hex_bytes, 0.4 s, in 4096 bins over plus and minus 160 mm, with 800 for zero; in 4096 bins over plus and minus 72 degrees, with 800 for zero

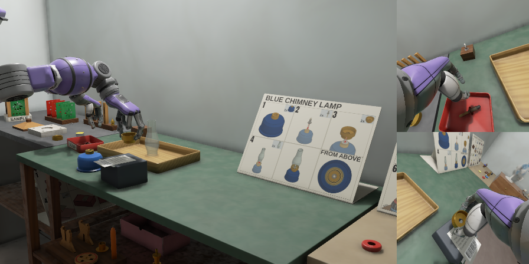R -225 331 1400, 2 100 2, 90 -1 -44, 45, tips 15 15 125, 24 74 125, 6 75 126, -11 43 56. L -431 385 1806, 16 98 -8, -46 0 -89, 12, tips 15 -27 124, 16 -67 126, 7 -43 73, -10 -41 66. Base. Camera 482, 0 22 97, 100 0 0

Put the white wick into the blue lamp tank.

800800800800800800B068008008008108187FF80080D7F68008008008F43657718279067A1DE0800800800800800800800802814800800800800800800
